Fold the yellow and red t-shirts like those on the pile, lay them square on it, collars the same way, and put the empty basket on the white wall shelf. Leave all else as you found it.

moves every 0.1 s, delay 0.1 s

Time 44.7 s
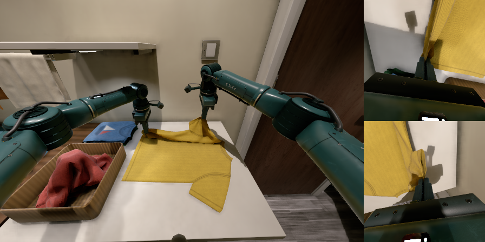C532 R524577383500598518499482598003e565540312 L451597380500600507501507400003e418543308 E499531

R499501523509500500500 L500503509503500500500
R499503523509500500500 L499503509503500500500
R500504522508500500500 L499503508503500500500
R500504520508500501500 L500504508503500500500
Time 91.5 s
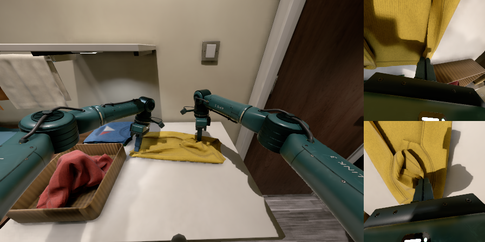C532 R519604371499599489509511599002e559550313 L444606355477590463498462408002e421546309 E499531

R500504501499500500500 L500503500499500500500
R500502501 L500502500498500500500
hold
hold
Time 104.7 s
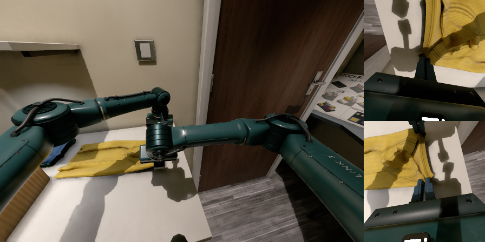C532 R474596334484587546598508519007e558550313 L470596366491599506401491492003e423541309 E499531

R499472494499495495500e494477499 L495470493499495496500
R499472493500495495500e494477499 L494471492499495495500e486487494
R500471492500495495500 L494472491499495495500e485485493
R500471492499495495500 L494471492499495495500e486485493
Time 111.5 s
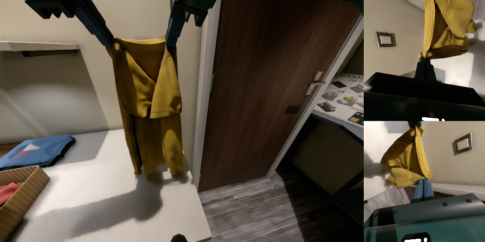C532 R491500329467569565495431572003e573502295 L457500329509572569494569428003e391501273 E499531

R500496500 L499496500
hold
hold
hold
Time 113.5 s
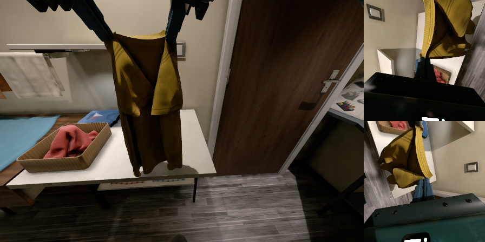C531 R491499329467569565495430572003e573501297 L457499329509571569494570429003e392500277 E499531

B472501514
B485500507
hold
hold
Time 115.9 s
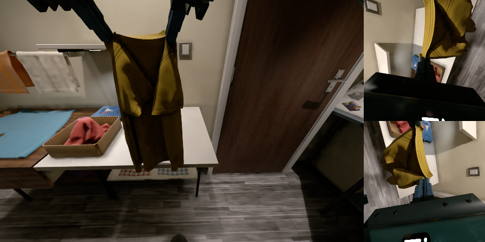C532 R491499329467569565495430572003e573501294 L457499329509572569494570429003e392500273 E499531

hold
hold
hold
hold
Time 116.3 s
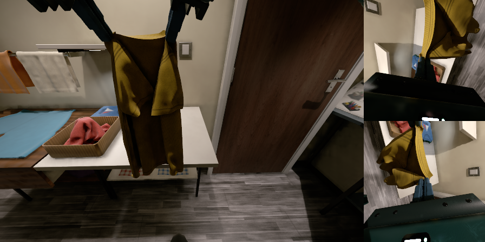C532 R491499329467569565495430572003e573501294 L457499329509572569494570429003e392500273 E499531

hold
hold
hold
hold
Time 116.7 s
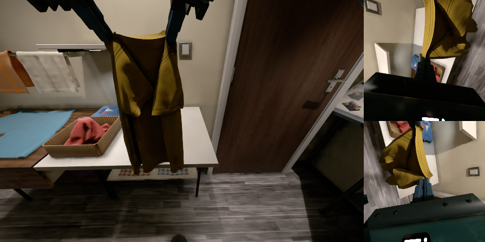C532 R491499329467569565495430572003e573501294 L457499329509572569494570429003e392500273 E499531

hold
hold
hold
R502506499 L502506499
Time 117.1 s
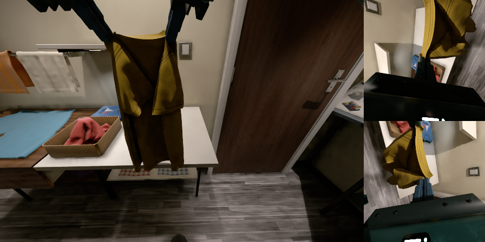C532 R491499329467569565495430572003e573501294 L457499329509572569494570429003e392500273 E499531

R504513498501500500500 L504512498501500500500
R507519499 L507518499
R509521500501499500500 L508521500502500500500
R510521502 L509522501
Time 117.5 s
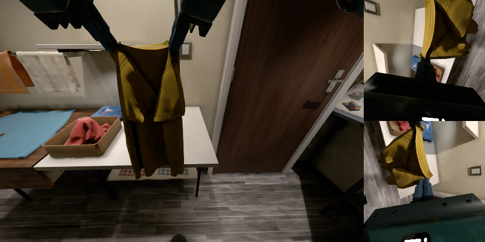C532 R493505329467568565495430571003e576504295 L459504329509571570494571430003e391502274 E499531

R510521503502500499500 L510521503502500499500
R510520505 L510519505
R510519507 L510518507501500500500
R511518510 L511518509e505500506
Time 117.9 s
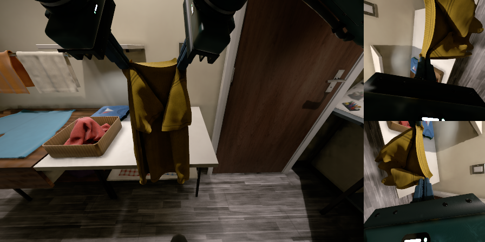C532 R497513331467567567495428569003e582509296 L463513331509569572494572431003e390504276 E499531

R512517512 L512517512
R511516514 L512515514
R510515515 L511515515
R509514517499500500500 L508514516499500499500
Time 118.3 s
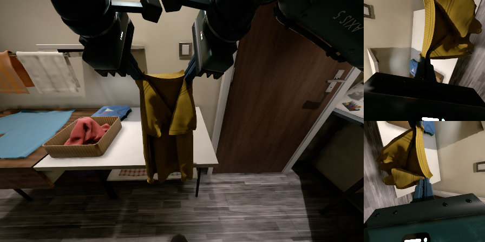C532 R502521336467567567495428569003e587515297 L468520336509569572494572431003e393505280 E499531

R507512517 L506513517498500499500
R504512519498500500500 L504512519498500500500
R503511521498500500500 L503511521498500500500
R501511522498499500500 L502511522498500500500
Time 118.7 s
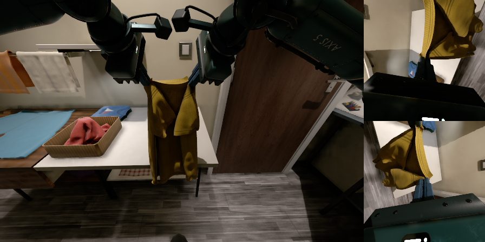C532 R504526344467568565495430571003e590520298 L471526344509571570494571429003e396507284 E499531

R501511522498500500500 L501510522498500500500
R500511522498500500500 L501511522498500500500
R500511521498500500500 L500512521498500500500
R501512520498500500500 L500513520498499500500
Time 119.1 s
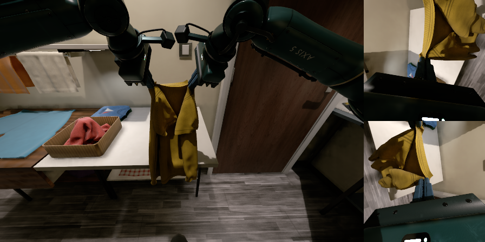C532 R505531353467571563494432573003e589523300 L471531353509573567494568427003e399510289 E499531

R501513519498500500500 L501513519498499500500e506504506
R501515518498500500500 L501514518498500500500
R501515518498500500500 L501515518498500499500
R500515518497500500500 L500516518497500499500
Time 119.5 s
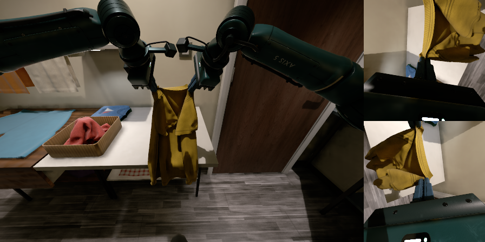C532 R505536361467572560495435575003e587527302 L472536361509575565494566425003e402512292 E499531

R500516517497500500500 L501517517497500500500
R501517517498500500500 L501517516497500500500
R501517517498500500500 L500517517498500500500
R500517517497500500500 L500517517498500500500
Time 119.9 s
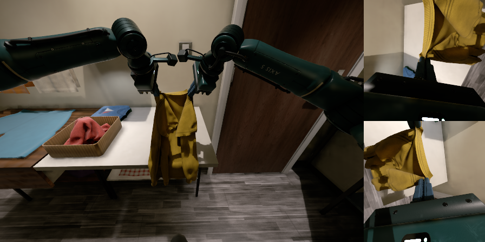C532 R506543369467575557495438578003e585530304 L472543369509578562494562422003e404516296 E499531

R499517517497500500500 L500517517497500500500
R500516517498500499500 L500516517497500500500
R501516517498500499500 L501516517497500500500
R501516517497500500500 L500516517498500500500
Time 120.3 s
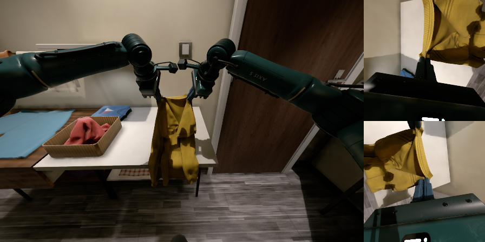C532 R505550376467577554494441581003e582534306 L472550376509581559494559420003e408520299 E499531

R501516517497500500500 L500517517498500500500e510506507
R500517517497500500500 L500517517497500500500
R500516517498500500500 L500516517497499500500
R500516517498500500500 L501517516497500499500
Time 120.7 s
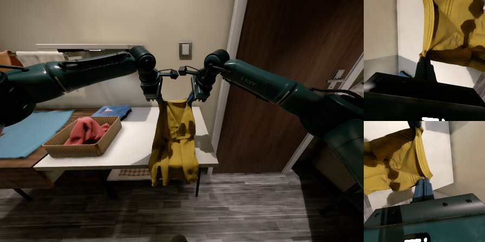C532 R506557384467580551494445583003e578537308 L472557383509583555494556417003e412523302 E499531

R501516517497500500500 L501516516497500500500
R500515516497500500500 L500515516497500500500
R500514515498500500500 L500514514498500500500
R500511512499500500500 L500512511498500500500
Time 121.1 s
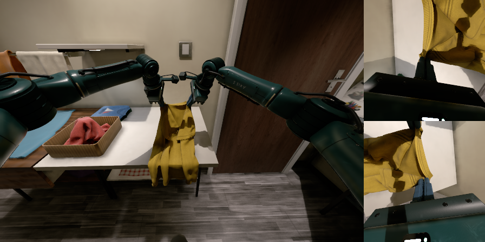C532 R506564390467582547494448585003e573539310 L472564390509585552494552415003e418528306 E499531

R500508509499500500500 L500509508
R500504504 L500504504
R500501501
hold
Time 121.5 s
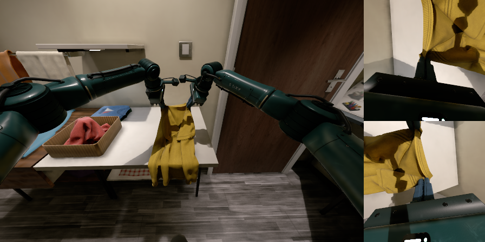C532 R506567394467582546494449586003e569541311 L472567393509586550494551414003e421530307 E499531

L500500500
hold
hold
L500500501
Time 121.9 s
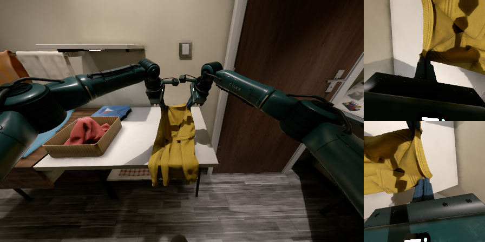C532 R506567394467582546494449586003e569541311 L472567393509586551494551414003e421530307 E499531

R500499501
L500500501
hold
hold
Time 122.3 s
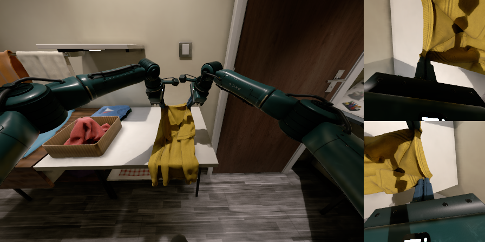C532 R506567394467582546494449586003e569541311 L472567394509586551494551414003e421530307 E499531

hold
hold
hold
R500502504501500500500 L500501504501500500500
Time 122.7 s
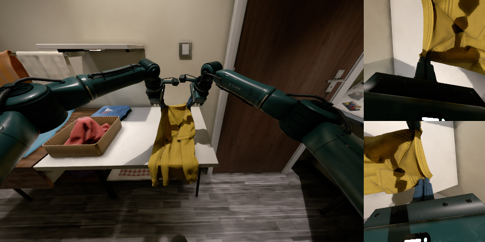C532 R506567394467582546494449586003e569541311 L472567394509586551494551414003e421530307 E499531

R500503508503500500500 L500502508503500500500
R500505512504500500500 L500505512504500500500
R500505515506500500500 L500506515505499500500
R500506516506500500500 L500506516506500500500
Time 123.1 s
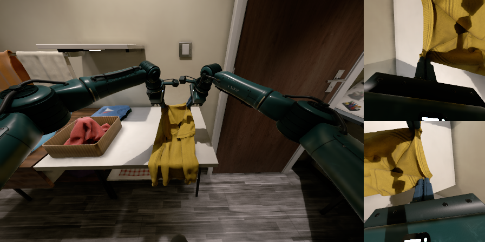C532 R506568398467580550494446584003e568542311 L472568397509584554494555417003e422531308 E499531

R500506516506501500500 L500506516507500500500
R500506516507500500500 L500506516507500500500
R499506516507500500500 L500506516507500500500
R500506516507500500500 L500506516507500500500e505503502
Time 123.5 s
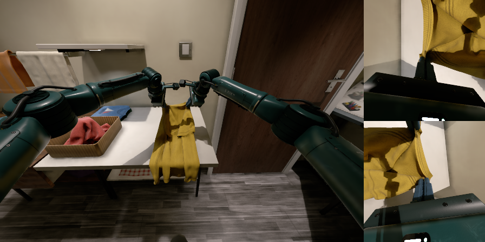C532 R506571404467575557494438578003e566544312 L472571404509578562494562422003e425535309 E499531

R500506515507500500500 L500506515507500500500
R500506515506500500500 L500506514506500500500
R500505514506500500500 L500506513505500500500
R499504511505500500500 L499504511505500500500
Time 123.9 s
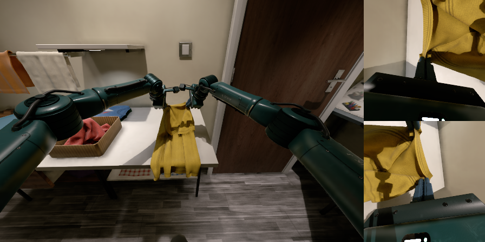C532 R506573411467570564494431572003e563546312 L472574411509572569494569428003e427537309 E499531

R500503508504500500500 L500503508504500500500
L500502505
hold
hold
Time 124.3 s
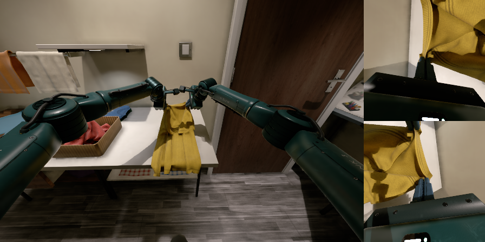C532 R506575414467567567494428569003e561548313 L472575414509569572494572431003e428539310 E499531

hold
hold
hold
hold
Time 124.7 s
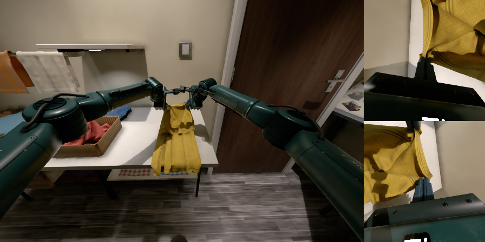C532 R506574414467567567494428569003e562548313 L472575414509569572494572431003e428539310 E499531

hold
hold
B501500500
R500500499 L500500498 B502500500
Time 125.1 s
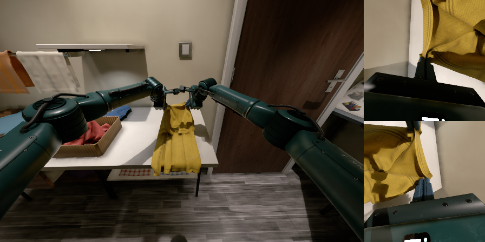C532 R506574414467567567494428569003e562548313 L472575414509569572494572431003e428539310 E499531

R500500497 L501500497 B503501500
R501500495 L501499496 B504501500
R502500494 L501499494 B505501500
R502501494 L501500493 B507501500
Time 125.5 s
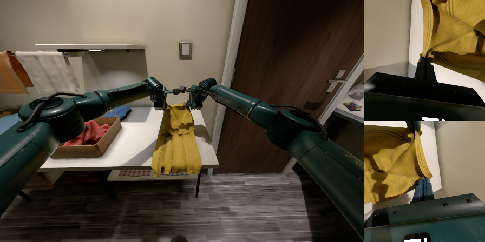C532 R506574412467567567494428569003e563548312 L472574412509569572494572431003e427538310 E499531

R502501492 L501500492 B509502500
R502501490 L501500491 B510502499
R502500489 L502500489 B511502499
R502500488 L503499488 B512502500
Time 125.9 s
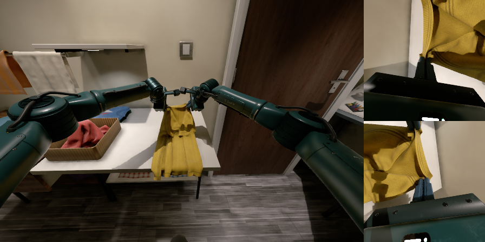C532 R507575408467567567494428569003e568548311 L473575408509569572494572431003e424537308 E499531

R502500487 L503500487 B513503500
R503500486 L502500487 B513503500
R503500485 L502500486501500499500 B514503499
R503500485 L503499485e490492496 B515503500
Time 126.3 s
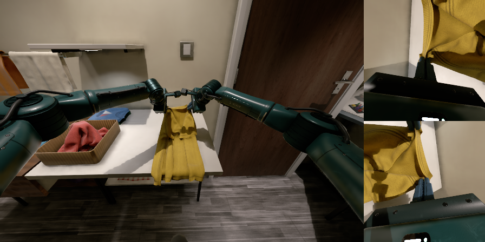C532 R508574403467567567494428569003e574548310 L474575403509569572494572431003e420536307 E499531

R503500485 L503500484e491492496 B516503500
R503500484 L503499484 B517503500
R503500483 L503500483 B517504499
R504500483500499500500 L504499483 B517504499
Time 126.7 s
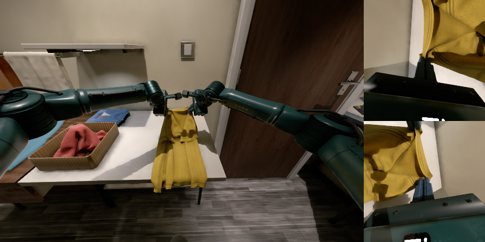C532 R509574396467566567494428569003e580548307 L475574396509568572494573432003e415533305 E499531

R503500483 L503499483500499500500 B516504499
R503500483 L503499484 B516503500
R503500484e513498494 L503500484 B516503500
R503500484e511496495 L503500484 B517503500
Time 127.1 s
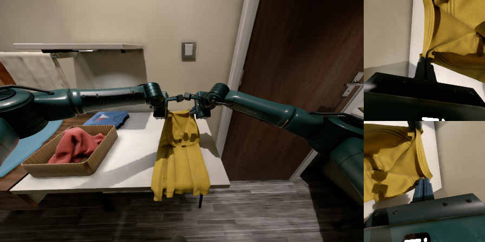C532 R510574389467566567494428569003e586548305 L477574389509569572495573432003e412532304 E499531

R503499485 L503500484 B516503499
R503500485 L503500485 B515503499
R503500485 L503500486 B514503500
R503500486 L503499487 B514503500
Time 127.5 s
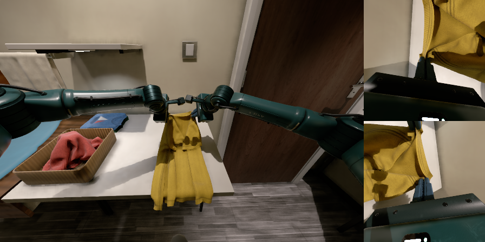C532 R511574383467566567494428569003e591548303 L478575382508569572495573431003e410531303 E499531

R502500488 L502500487 B513503500
R503500489 L502500488 B512503500
R502500489 L502499489 B511502500
R502500490 L502499491 B510502499
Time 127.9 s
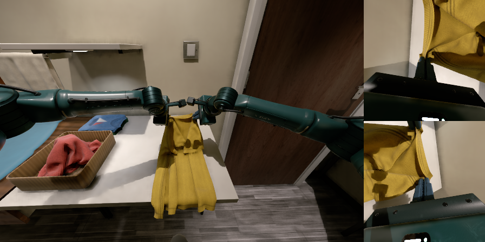C532 R513574377467566567494428569003e594548301 L479575377509569572495573431003e408530302 E499531

R502500492 L502500492 B508501499
R501500493 L501500494 B507501500
R501500494 L501500494e500496499 B505501500
R501500496 L501500496 B504501500
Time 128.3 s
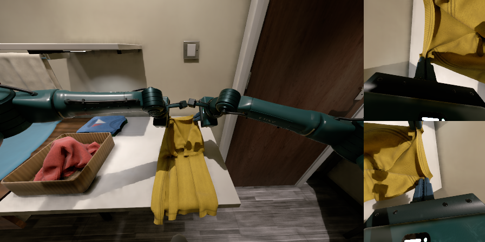C532 R513575374467566567494428569003e596548300 L480574374508569572495572431003e407530302 E499531

B503501500
L500500499
R500500500
hold
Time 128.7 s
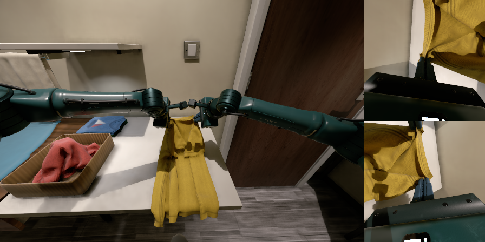C532 R513575373467567567494428569003e597548300 L480575373508569572495572431003e407529302 E499531

hold
L500500500
hold
hold
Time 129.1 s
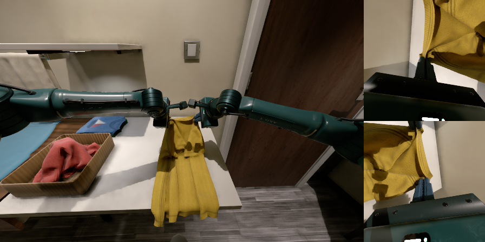C532 R513575373467567567494428569003e597548300 L480575373508569572495572431003e407529302 E499531

R500504503 L500504503
R500508505499500500500 L500508506499500500500
R500512508498500500500 L500512508498500500500
R500514510498500500500 L500514509498500500500
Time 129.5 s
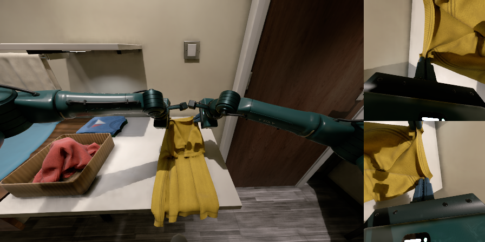C532 R513577375467567566494428569003e596549300 L480577374508570571495572430003e408530302 E499531

R499515510498500500500 L500516510498500500500
R499515510498500500500 L500515510498500500500
R500515509498500500500 L500515509498500500500
R500516509498500500500 L500515509498500500500
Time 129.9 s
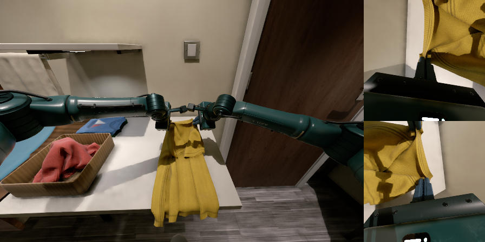C532 R513583379467569564494431572003e594551302 L480583378508572569495569428003e410533304 E499531

R500516509498500500500 L500516508
R500516508498500500500 L500516508498500499500
R500516507498500500500 L500516508498500500500
R500516507498500500500 L500516507498500500500
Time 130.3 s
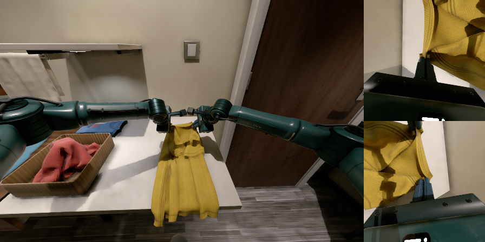C532 R513590382467571562494433574003e592554303 L480590382509574567495567426003e412537306 E499531

R500516508498500500500 L500517506498500500500
R500516508498500500500 L500517507498500500500
R500517507498500500500 L500517507498500500500e507506503
R500517506498500500500 L500517506498500500500
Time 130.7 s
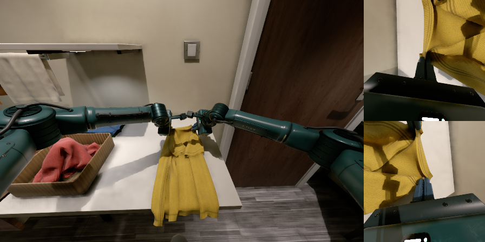C532 R513597386467573559494436576003e589557304 L480597385509576564495565424003e414541307 E499531

R500516505 L500516505498500500500
R500515505499500500500 L500515505
R500512504499500500500 L500512504499500500500
R499508503499500500500 L500508503499500500500
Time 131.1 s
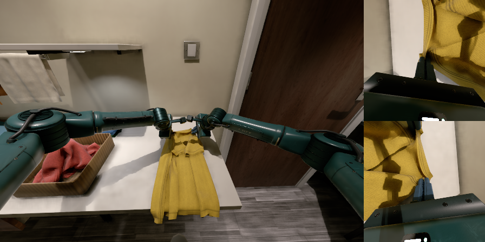C532 R513604388466575558494437578003e587560305 L480604387508578563494563423003e417545308 E499531

R500505502 L500504502
hold
hold
hold
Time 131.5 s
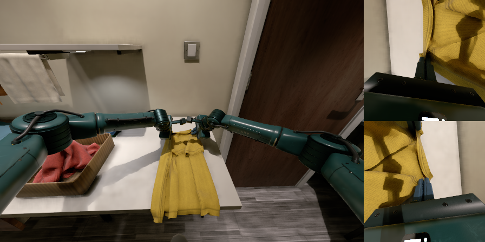C532 R513605389467575557494438578003e585561305 L480605388509578562494563422003e418546308 E499531

hold
hold
hold
hold
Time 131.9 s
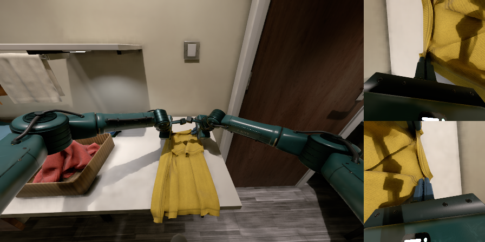C532 R513605389467575557494438578003e586561305 L480605388509578562494563422003e418546308 E499531

L500501500
L500503501
R500501499 L500504501
L500504501
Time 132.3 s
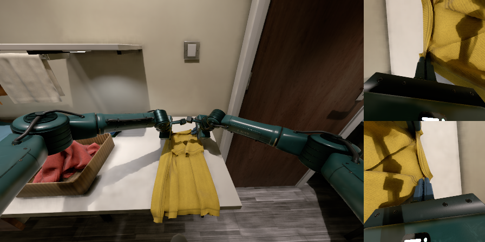C532 R513605389467575557494438578003e586561305 L480606388509578562494563422003e418546308 E499531

hold
hold
hold
hold
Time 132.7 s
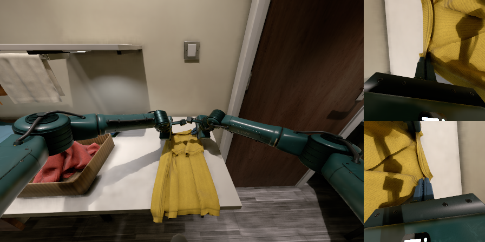C532 R513606388467575557494438578003e586561305 L480607388509578562494563422003e418547308 E499531

R500500501
hold
L500501501500500500519
hold
